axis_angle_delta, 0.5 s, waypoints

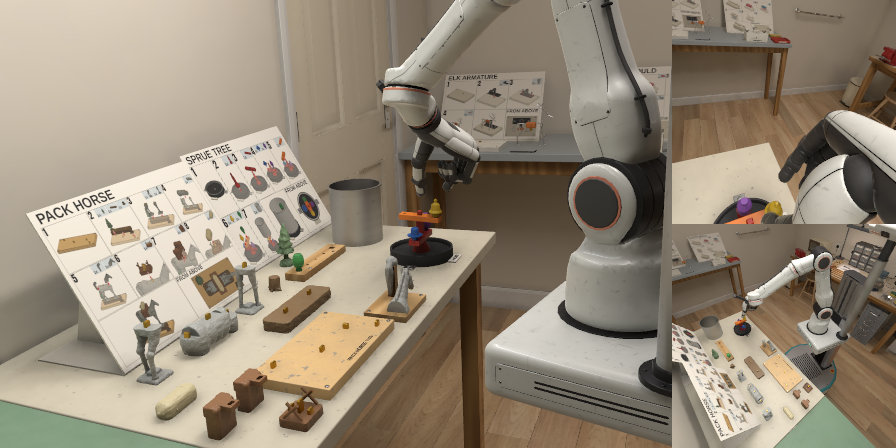R 551 -303 986, 38 -17 -91, -45 -89 -1, 25, tips 21 34 176, 22 99 177, 9 62 105, -14 57 93, -31 56 84. Base. Camera -245 974 1341, 62 -73 -27, -77 -63 -8

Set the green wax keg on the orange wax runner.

position: 0.0 -0.1 0.5; gripper: 2.5; thumb: 0.0 0.0 0.0; index: 0.0 0.0 0.0; middle: 0.0 0.0 0.0; ring: 0.0 0.0 0.0; little: 0.1 -0.1 0.1
base: 0.0 0.0 0.0
